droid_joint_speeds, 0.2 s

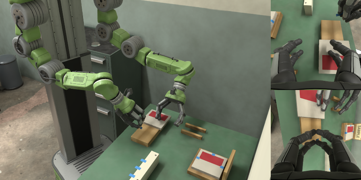R joints -19 -24 63 64 44 -87 19, 519 36 888, 35 45 -82, 81 29 51, 0, tips 18 -5 146, 18 8 146, -18 6 146, -18 -8 147. L joints 18 -6 63 30 78 -104 32, 565 167 863, 24 -66 -71, -94 -35 1, 76, tips 18 46 147, 18 -46 147, -18 -47 147, -18 46 147. Torso joints 739. Base. Camera 1236 -529 1633, -67 51 -53, 62 79 -2

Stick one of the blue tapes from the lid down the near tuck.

[-0.43, -0.57, 0.10, 0.44, -0.29, 0.20, 0.34, 1.00, 0.000, 0.000, 0.000, 0.000, 0.000, 0.000, 0.000, 0.000, 0.000, 0.000, 0.000, 0.000, 0.00, 0.01, -0.01, 0.00, 0.00, 0.00, 0.00, 0.39, 0.000, 0.000, 0.000, 0.000, 0.000, 0.000, 0.000, 0.000, 0.000, 0.000, 0.000, 0.000, 0.000, 0.000, 0.000, 0.00]
